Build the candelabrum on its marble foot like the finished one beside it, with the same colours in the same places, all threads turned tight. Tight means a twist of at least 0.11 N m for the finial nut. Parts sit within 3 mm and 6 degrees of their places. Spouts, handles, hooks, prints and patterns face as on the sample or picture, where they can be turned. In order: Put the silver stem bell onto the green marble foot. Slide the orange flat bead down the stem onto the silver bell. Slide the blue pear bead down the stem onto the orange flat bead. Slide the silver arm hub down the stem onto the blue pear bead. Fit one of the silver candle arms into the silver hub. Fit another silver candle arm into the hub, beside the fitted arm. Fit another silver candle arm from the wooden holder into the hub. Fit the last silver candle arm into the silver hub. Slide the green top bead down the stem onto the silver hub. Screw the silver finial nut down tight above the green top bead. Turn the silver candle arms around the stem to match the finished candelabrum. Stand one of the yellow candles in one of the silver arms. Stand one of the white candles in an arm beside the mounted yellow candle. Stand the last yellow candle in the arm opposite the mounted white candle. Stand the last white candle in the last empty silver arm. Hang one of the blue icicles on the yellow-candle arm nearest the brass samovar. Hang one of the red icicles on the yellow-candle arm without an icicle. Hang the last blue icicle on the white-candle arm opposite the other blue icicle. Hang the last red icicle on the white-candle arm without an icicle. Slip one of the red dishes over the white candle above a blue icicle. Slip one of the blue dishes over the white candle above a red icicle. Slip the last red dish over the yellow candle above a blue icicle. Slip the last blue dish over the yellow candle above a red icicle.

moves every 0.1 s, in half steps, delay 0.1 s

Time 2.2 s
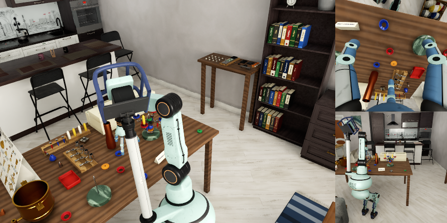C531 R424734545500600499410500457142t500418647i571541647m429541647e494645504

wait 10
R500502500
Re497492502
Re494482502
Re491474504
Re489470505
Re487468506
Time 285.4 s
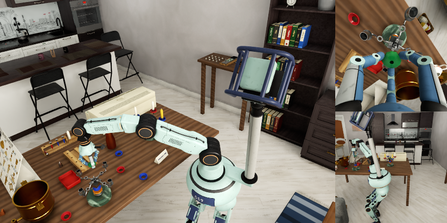C531 R376741509501600501450501413038t500474646i524514646m477513646e462680505

R486538490
R497520499
R500506500498500501500
hold
hold
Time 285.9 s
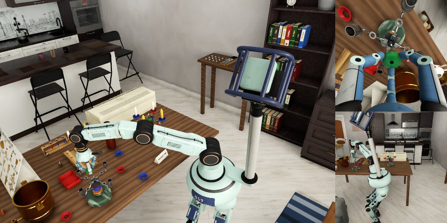C531 R374747508501600500450500413038t500474646i524514646m477513646e461683505

hold
R501500502
R506508501
R513524501
R516534502502500499500
R517536504501500497500
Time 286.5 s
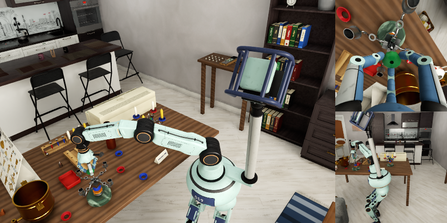C531 R376750508501600500450500413038t500474646i524514646m477513646e462681505

R513534501
R507526500
R502518499
R500516500
R500518500
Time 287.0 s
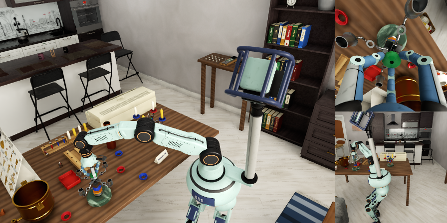C531 R378758508502600500450501413038t500474646i524514646m477513646e462679504

R500526500
R500528500
R500526500
R501528502
hold
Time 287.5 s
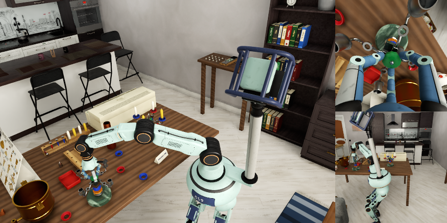C531 R378764508502600500450501413038t500475646i524514646m477513646e461681504

hold
R502498499
hold
Rt500506498i492495498m509495497
Rt500501500i499500500m501500500
Rt500498500i502501500m498501500
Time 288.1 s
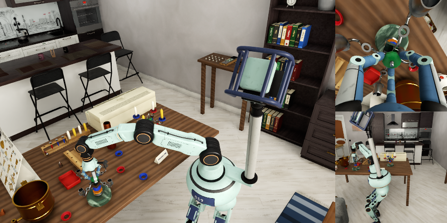C531 R378765508502600500450501413038t500474646i525515646m476514646e461681504

Rt500496500i503502500m497502500
hold
hold
Rt500497500i500499500
Ri500499500m499500500
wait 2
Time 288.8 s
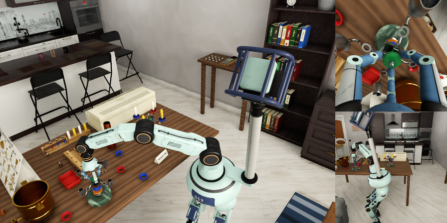C531 R379764508502600500450501413047t500468647i527516646m473516647e461681504

Ri501500500
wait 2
R501484502
R506466501t500505500i496498500m505498500
R528450506500496500500
R553444509500492500500t500505500m505498500
R572448513501488502500t500501500i499500500m501499500
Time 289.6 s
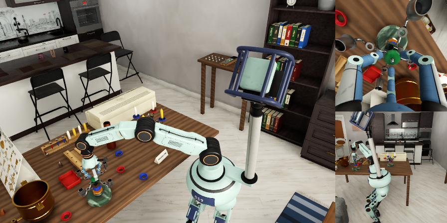C531 R381758509502600500451501413042t500472647i526515646m475515647e464676504

R581458515501486502500t500504499i495497499m506496498
R577464512500486500500t500501500i498499500m500499500
R567468512500488500500t500503499i497498499m504498499
R549476509500492500500t500499501i500500501m498501501
R532486506499494498500
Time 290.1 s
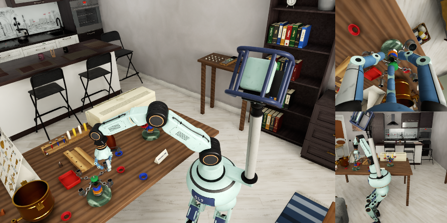C531 R401747513499600500462500408034t500475646i522513646m479512646e481654502

R517494504
hold
R500500500
hold
B499500500
B496501501
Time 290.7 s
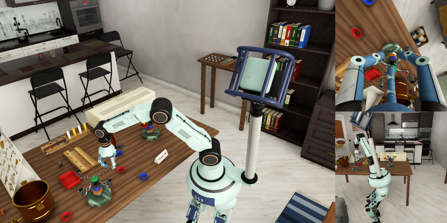C531 R405745514500600500464500407035t500474647i522513647m478513647e485651502

B492503502
B485504504
B479506506
B473508508
B467510509
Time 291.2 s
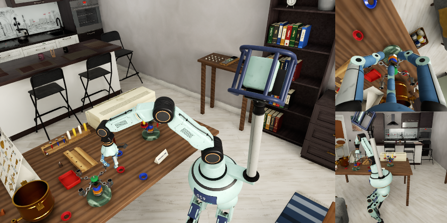C531 R409745516500600500465500406035t500474647i522513647m478513647e489651506

B461511511
B457513512
B452514514
B448515515
B443516516
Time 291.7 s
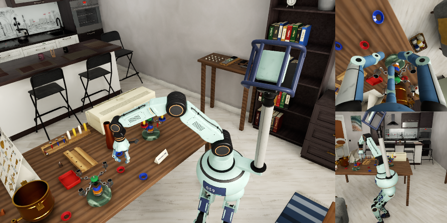C531 R425745525500600500469500405035t500474647i522513647m478513647e506651518

B440517517
B437518518
B435519518
B433519518
B430520520
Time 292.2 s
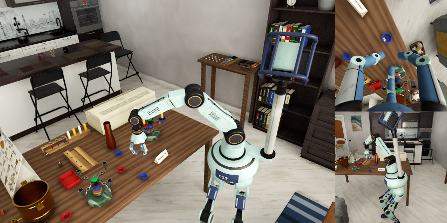C531 R449745541500600500476500403035t500474647i522513647m478513647e530651539

B430520520
B430520520
B429520520
B431519520
B431519519
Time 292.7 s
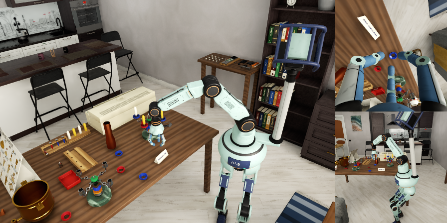C531 R478745563500600500484500401035t500474647i522513647m478513647e561651571

B433519519
B435519518
B438518518
B442517517
B445516516
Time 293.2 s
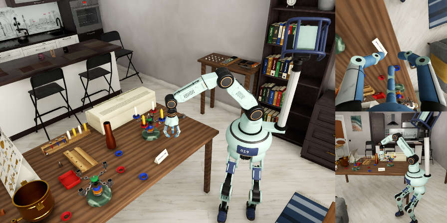C531 R499745582500600500490500401035t500474647i522513647m478513647e578651592

B449515514
B453513513
B459511511
B464510510
B469509509
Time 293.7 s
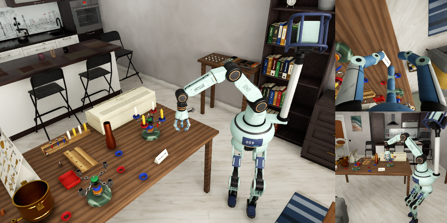C531 R515745598500600500495500400035t500474647i522513647m478513647e594651612

B475508507
B481506505
B487504504
B493502502
hold
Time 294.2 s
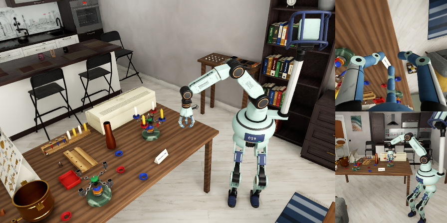C531 R522745607500600500498500400035t500474647i522513647m478513647e601651623

hold
hold
hold
hold
hold
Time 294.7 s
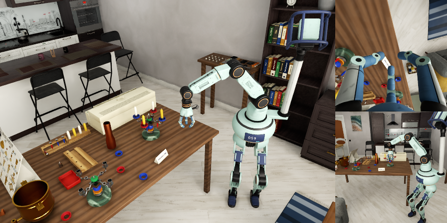C531 R522745607500600500498500400035t500474647i522513647m478513647e601651623

B496500502
B492499505
B487499508
B483498510
B479498513
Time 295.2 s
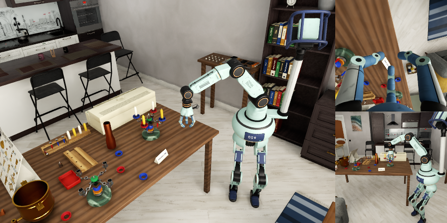C531 R523745608500600500499500400035t500474647i522513647m478513647e602651625

B475498515
B471498518
B467497520
B464496522
B460496524
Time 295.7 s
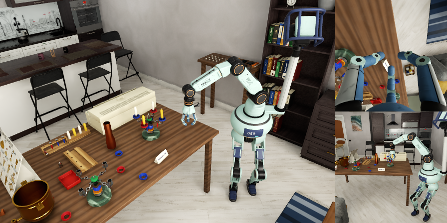C531 R527745614500600500505500400035t500474647i522513647m478513647e605651636

B456495527
B453495529
B450495531
B447494532
B444494534
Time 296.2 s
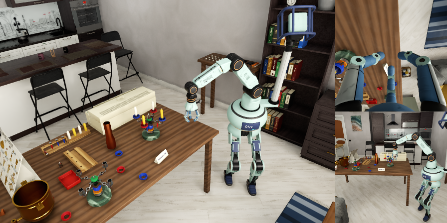C531 R532745625500600500515500401035t500474647i522513647m478513647e607651655

B441493536
B438493538
B436493540
B434493541
B431492542
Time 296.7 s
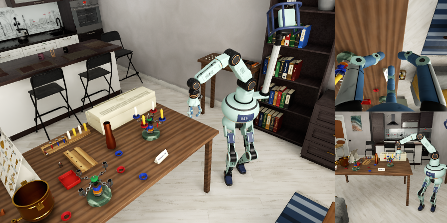C531 R538745641500600500529500404035t500474647i522513647m478513647e608651681

B431492542
B429491544
B428491544
B426491545
B426491545
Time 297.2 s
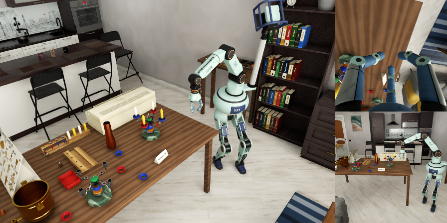C531 R542745660500600500544500410035t500474647i522513647m478513647e604651711

B425491546
B424491546
B424491547
B425491546
B425491546
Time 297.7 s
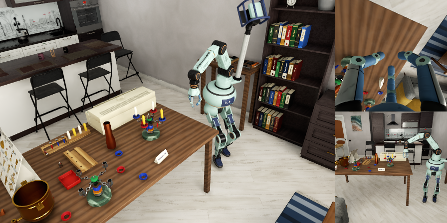C531 R542745681500600500559500419035t500474647i522513647m478513647e595651742

B426491545
B427491545
B428491544
B429492543
B430492543
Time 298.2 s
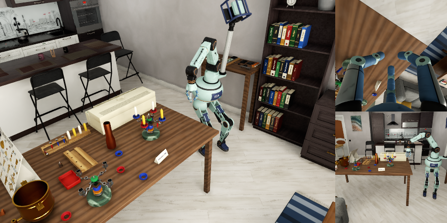C531 R539745702500600500572500431035t500474647i522513647m478513647e580651770

B432492542
B435493540
B437493538
B439493538
B441493536
